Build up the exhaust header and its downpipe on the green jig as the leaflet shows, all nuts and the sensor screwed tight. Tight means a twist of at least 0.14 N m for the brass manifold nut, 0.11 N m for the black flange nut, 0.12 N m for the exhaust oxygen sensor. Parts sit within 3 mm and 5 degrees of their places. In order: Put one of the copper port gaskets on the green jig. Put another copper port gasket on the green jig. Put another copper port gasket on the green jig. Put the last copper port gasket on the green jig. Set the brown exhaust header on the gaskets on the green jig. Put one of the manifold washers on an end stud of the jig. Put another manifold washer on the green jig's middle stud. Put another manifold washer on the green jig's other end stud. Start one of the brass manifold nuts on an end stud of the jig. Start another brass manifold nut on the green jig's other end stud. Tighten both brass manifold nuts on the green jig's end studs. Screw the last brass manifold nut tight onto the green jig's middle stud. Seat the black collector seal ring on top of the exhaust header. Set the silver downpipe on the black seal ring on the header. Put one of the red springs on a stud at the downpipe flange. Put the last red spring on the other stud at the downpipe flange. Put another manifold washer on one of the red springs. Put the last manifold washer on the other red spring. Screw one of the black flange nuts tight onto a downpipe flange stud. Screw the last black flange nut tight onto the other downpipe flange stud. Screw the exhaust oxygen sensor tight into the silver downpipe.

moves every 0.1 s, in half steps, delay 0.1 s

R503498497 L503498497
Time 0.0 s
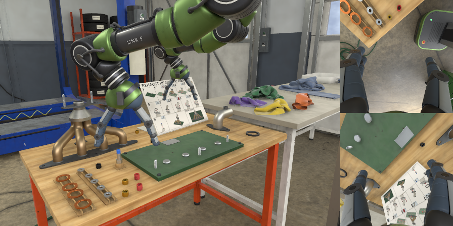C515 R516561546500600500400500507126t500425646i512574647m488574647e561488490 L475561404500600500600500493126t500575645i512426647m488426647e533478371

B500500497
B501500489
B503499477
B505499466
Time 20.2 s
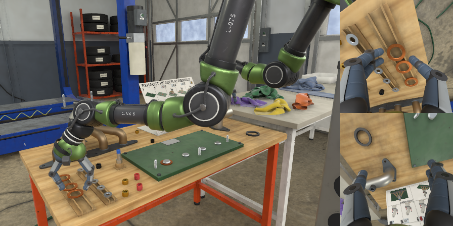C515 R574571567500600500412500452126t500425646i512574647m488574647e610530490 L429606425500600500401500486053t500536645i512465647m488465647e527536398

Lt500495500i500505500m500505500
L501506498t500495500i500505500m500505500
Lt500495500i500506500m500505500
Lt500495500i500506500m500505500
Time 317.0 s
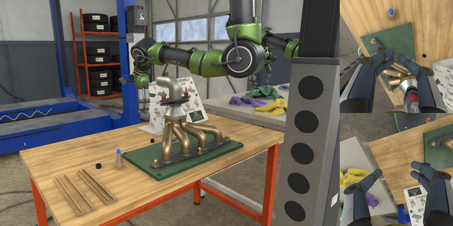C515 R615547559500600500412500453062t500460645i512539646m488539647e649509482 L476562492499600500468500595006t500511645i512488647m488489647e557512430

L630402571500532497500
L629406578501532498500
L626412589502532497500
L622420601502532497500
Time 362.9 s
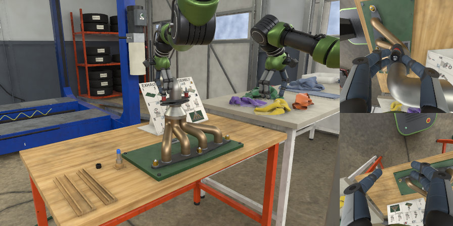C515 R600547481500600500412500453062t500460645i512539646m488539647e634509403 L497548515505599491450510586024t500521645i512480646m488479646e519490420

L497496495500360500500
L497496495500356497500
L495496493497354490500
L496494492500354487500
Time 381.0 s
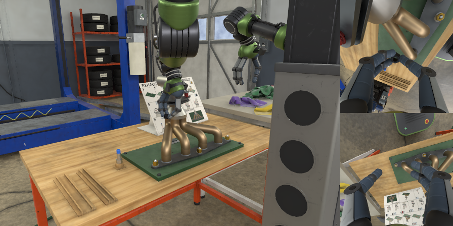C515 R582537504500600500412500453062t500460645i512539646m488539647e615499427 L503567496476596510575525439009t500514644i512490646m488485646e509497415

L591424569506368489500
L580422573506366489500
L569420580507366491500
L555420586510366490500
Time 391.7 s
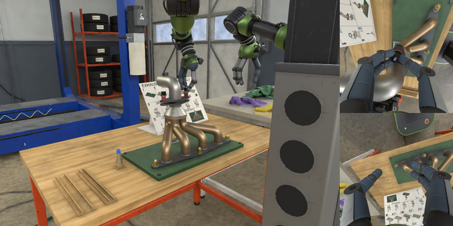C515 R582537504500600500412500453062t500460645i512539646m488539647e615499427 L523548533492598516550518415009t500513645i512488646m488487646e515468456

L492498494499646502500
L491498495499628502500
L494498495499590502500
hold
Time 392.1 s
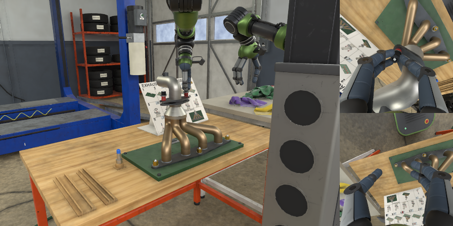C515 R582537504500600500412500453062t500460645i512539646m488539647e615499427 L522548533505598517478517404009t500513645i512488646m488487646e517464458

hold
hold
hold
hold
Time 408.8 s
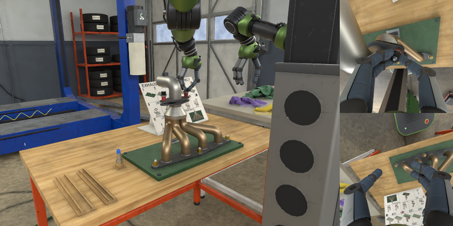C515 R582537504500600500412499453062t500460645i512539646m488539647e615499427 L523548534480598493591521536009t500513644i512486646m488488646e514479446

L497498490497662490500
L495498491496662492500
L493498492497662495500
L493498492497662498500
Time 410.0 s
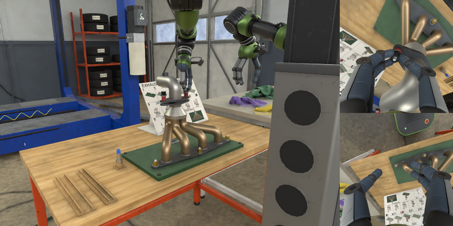C515 R582537504500600500412500453062t500460645i512539646m488539647e615499427 L522548533507599515465516408009t500513644i512487645m488488646e518463459

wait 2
Lt500490496i500507498m500507497
Lt500497499i500502499m500503499
L500496497t500501500i500499500m500499500
Lt500502500i500498500m500498500
Lt500503500i500497500m500497500
L501496496501496498500t500503500i500497500m500496500
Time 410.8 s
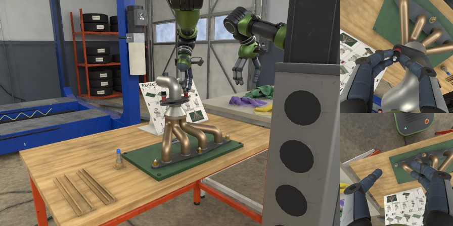C515 R582537504500600500412500453062t500460645i512539646m488539647e615499427 L522548533506599514463516408012t500515645i512485646m488486646e518463459

L501490496501468498500t500503500i500497500
L502486494500432500500
L504486495500392500500i500501500
L505490497500364500500t500501500i500500501m500498500
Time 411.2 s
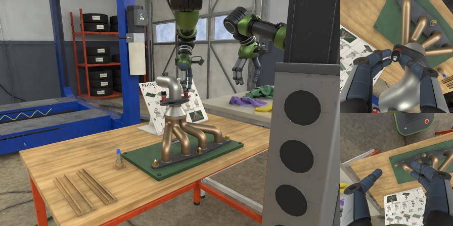C515 R582537504500600500412499453062t500460645i512539646m488539647e615499427 L522548533506599515470516406019t500518645i512482646m488483646e518463459

L505494497500350500500t500502500
L504496498500342500500i500499500
L504496498500340500500t500501501i500499500
L506498499500338500500t500501501
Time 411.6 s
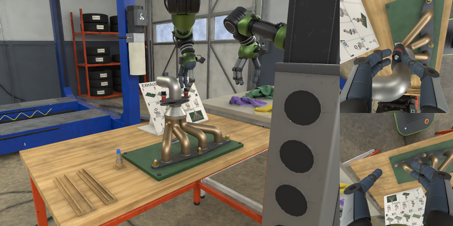C515 R582537504500600500412499453062t500460645i512539646m488539647e615499427 L523546534492598515546517413022t500520645i512481647m488481646e515467457

L506498499502338501500
L504498501502340504500i500499500
L503498500502340504500
L502498501502340501500
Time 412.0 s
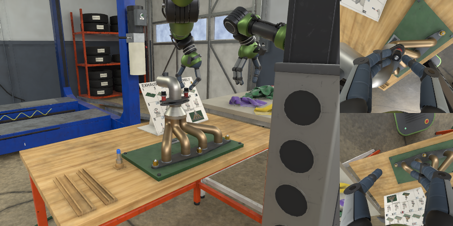C515 R582537504500600500412500453062t500460645i512539646m488539647e615499427 L523546534481598504596519478023t500521646i512481647m488481646e514474450

L500502503503338500500
L498504503503342500500m500499501
L498508503503352500500
L499510502503372500500
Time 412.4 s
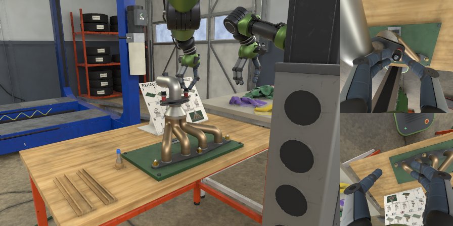C515 R582537504500600500412499453062t500460645i512539646m488539647e615499427 L523546535483598488579521558023t500521646i512481646m488481646e514479445

L500510500503410500500
hold
hold
hold
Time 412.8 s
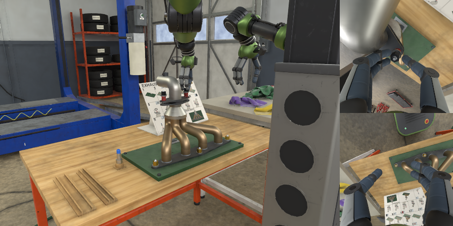C515 R582537504500600500412500453062t500460645i512539646m488539647e615499427 L523548535493598482535520591024t500521646i512480646m488480647e515481443

hold
hold
L497498498t500495500i500504500m500505499
L495498496m500506499
Lt500495500i500505500m500506500
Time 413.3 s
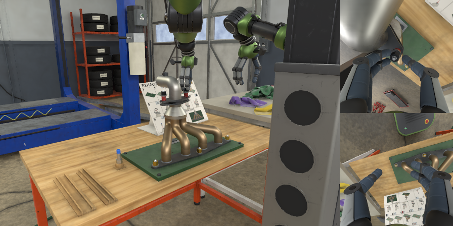C515 R582537504500600500412500453062t500460645i512539646m488539647e615499427 L523548535493598482533520592023t500521646i512480646m488480647e516481443

Lt500495500i500505500m500501500
Lt500495500i500505500m500499500
Lt500499500i500502500
Lt500489495i500508497m500511497
Lt500480489i500515493m500519492
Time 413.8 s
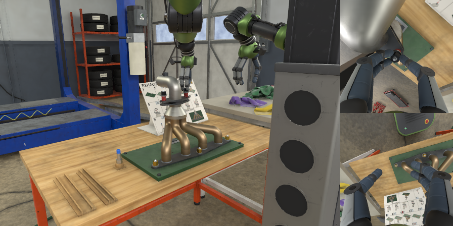C515 R582537504500600500412500453062t500460645i512539646m488539647e615499427 L522548535493598482533520592013t500514646i512485647m488483647e515481443

Lt500479489i500516493m500520492
L498498496500506500500t500479489i500516493
L499496494500534500500t500478488i500518492m500520491
L502496494500568500500t500480490i500515493m500518493
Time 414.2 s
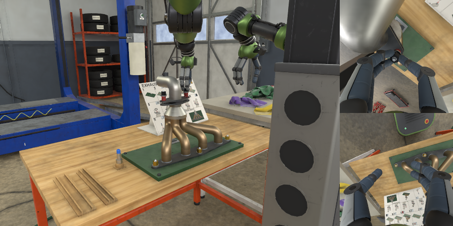C515 R582537504500600500412499453062t500460645i512539646m488539647e615499427 L523548535493598482533520592008t500512644i512487646m488486646e515481443

L503498492500606500500t500478488i500517492m500520491
L502498491500634500500t500475486i500519491m500522490
L501498488500650500500t500472484i500521490m500523489
L501496488498658499500t500472483
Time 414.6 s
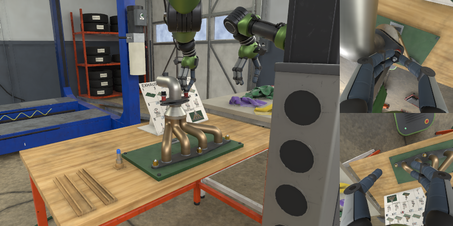C515 R582537504500600500412499453062t500460645i512539646m488539647e615499427 L523548535485598486569520569008t500512644i512488646m488487646e515480444

L499498489498662496500
L496498489498662493500
L493498489497662490500
L493496489496662492500
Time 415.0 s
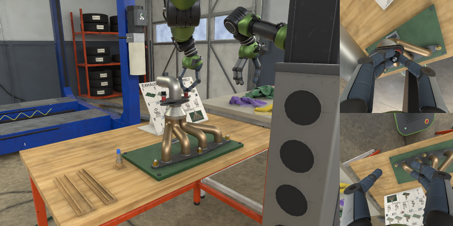C515 R582537504500600500412499453062t500460645i512539646m488539647e616499427 L523549534480598501598520494007t500512644i512489646m488488646e514476449

L492496491497662495500
L491498493497662498500
L491498493498662499500
L489496494497660500500
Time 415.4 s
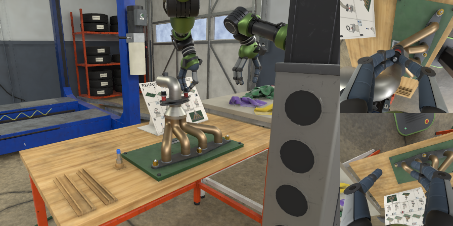C515 R582537504500600500412500453062t500460645i512539646m488539647e615499427 L523549533490598515560518422007t500512644i512489646m488488646e515468456

L489496494497650500500
L491496495496630502500
L492496497499592502500
L495496496499552502500
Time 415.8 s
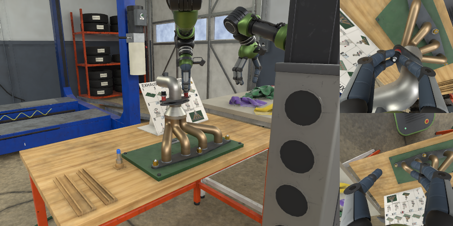C515 R582537504500600500412500453062t500460645i512539646m488539647e615499427 L522549533504599517485517403007t500512644i512488646m488488646e517463459

Lt500473485i500522489
hold
hold
hold
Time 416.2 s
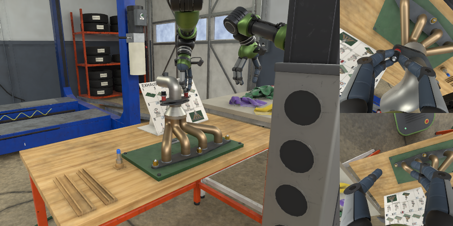C515 R582537504500600500412500453062t500460645i512539646m488539647e615499427 L522549533507599515464517408007t500512644i512487646m488488646e518464459

Lt500479490i500518492m500516493
Lt500493497i500506498m500506498
L498496496500504500500t500501500i500499500m500499500
Lt500502500i500498500m500498500
Lt500503500i500497500m500497500
L500496497502496501500t500504500i500497500m500496500
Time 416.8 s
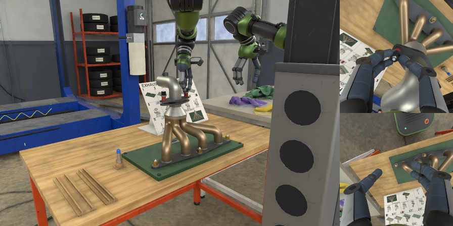C515 R582537504500600500412500453062t500460645i512539646m488539647e615499427 L521548533507599515463516409012t500514644i512484647m488486646e518464459

L501490496502472501500
L504486495500444500500t500501499i500499499m500497499
L504486495500412500500
L505490497500392500500m500499500
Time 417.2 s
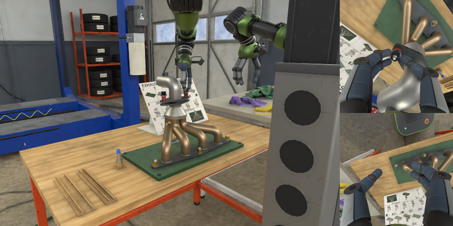C515 R582537504500600500412500453062t500460645i512539646m488539647e615499427 L522548533505599516473517405018t500517644i512481647m488483646e518465458

L504498498500378500500t500501501
L504504498498376499500t500503502m500499501
L504508498498382499500i500499501
L504508498498396499500t500502501
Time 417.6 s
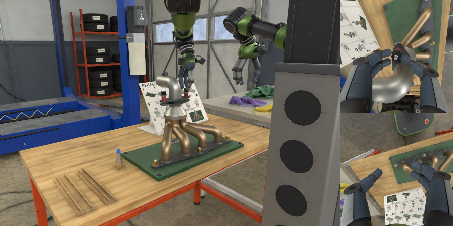C515 R582537504500600500412500453062t500460645i512539646m488539647e615499427 L522547533493599515539517409020t500519645i512481646m488481646e516465458

L504506495500428500500
L501504496501460498500m500499500
L499500494501484498500t500501500
hold
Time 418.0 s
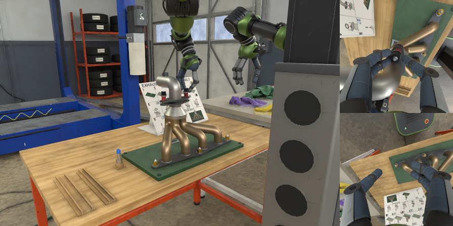C515 R582537504500600500412500453062t500460645i512539646m488539647e615499427 L523548533488599512570517430022t500520645i512480647m488481646e514468456

hold
L500498497
Lt500496500i500505500m500504500
L501498498i500506500m500505500
L502498497502498501500t500495500
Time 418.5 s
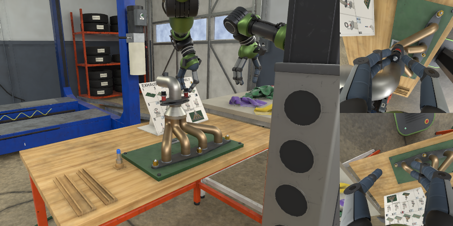C515 R582537504500600500412500453062t500460645i512539646m488539647e615499427 L523548533489599511571516431023t500521645i512480647m488480646e514469455

L502498497t500495500i500506499m500505500
Lt500495500i500501499m500505500
Lt500499500i500502500m500501500
Lt500489495i500510496m500509496
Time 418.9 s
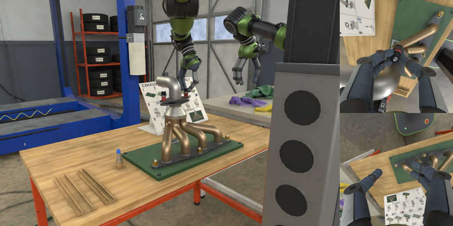C515 R582537504500600500412500453062t500460645i512539646m488539647e615499427 L523548534488599512571517432013t500515646i512486647m488485647e514469455

Lt500479489i500519492m500517492
hold
Lt500480490i500518492m500516493
L500496497500504500500t500480490m500517493
L498496496500522500500i500518492
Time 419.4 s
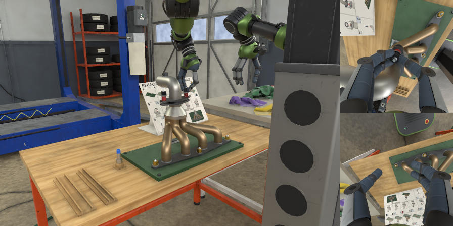C515 R582537504500600500412500453062t500460645i512539646m488539647e615499427 L523549533488599512571517432008t500512644i512488646m488487646e514469455

L498496496500546500500t500479489
L497496495500572500500i500519492
L495496496500588500500t500476487i500521490m500519491
L495496496500592500500t500474484i500524488m500521490
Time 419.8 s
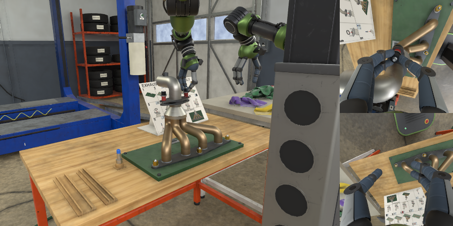C515 R582537504500600500412500453062t500460645i512539646m488539647e615499427 L523549533490599514558517420008t500512644i512487646m488488646e515467456

L497496498500586500500t500473484i500526487m500520490
L500496500500562500500m500517491
L502496501i500531484m500503499
Lt500476487i500530485m500504498
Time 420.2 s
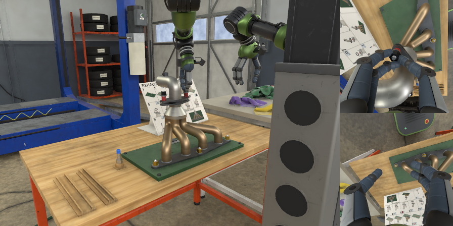C515 R582537504500600500412500453062t500460645i512539646m488539647e615499427 L522549533497599516522517404001t500511643i512484647m488502639e516464459

hold
hold
hold
L504496501502502501500t500487495i500516494m500502499
Lt500501500i500501500m500499500
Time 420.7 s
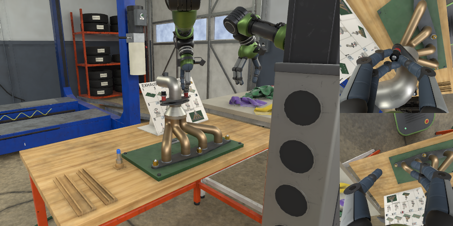C515 R582537504500600500412500453062t500460645i512539646m488539647e615499427 L522549533498599516512516402000t500511643i512484648m488503639e516463459

L504496501t500501500i500499500m500498500
Lt500502500i500498500m500496501
Lt500502499i500497499m500495501
Lt500505500i500496499m500485504
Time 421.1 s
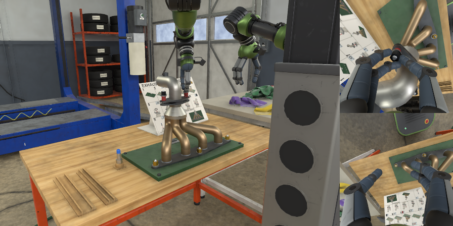C515 R582537504500600500412500453062t500460645i512539646m488539647e615499427 L522548533498599516511517402004t500514644i512482648m488504638e516463459

Lt500508501i500497499m500477508
Lt500507502i500499500m500471510
Lt500502502i500501500m500470510
Lt500500501m500469509
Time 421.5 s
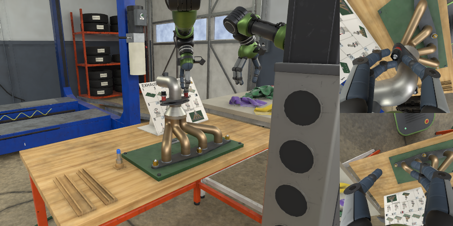C515 R582537503500600500412500453062t500460645i512539646m488539647e615499427 L522548533498599517511517402019t500522645i512479647m488491641e516463459

Lm500486504
L501496498500496500500m500504500
L501490496501470498500m500511498
L499484494501436498500m500510498
